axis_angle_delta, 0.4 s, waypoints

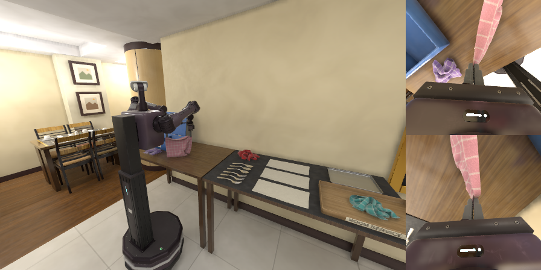R 578 -21 219, 6 5 -100, 76 65 7, 2. L 420 172 229, 6 4 -100, -64 -76 -7, 1. Base. Camera -658 -1016 656, 80 54 -26, 55 -83 -3

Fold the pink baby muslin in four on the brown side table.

right position: 1.3 1.2 5.7; rotation: 0.60 -0.72 -0.35 1.2; gripper: 0.0
left position: 1.1 1.0 5.9; rotation: 0.75 -0.66 0.01 1.5; gripper: 0.0
base: 0.0 0.0 0.0
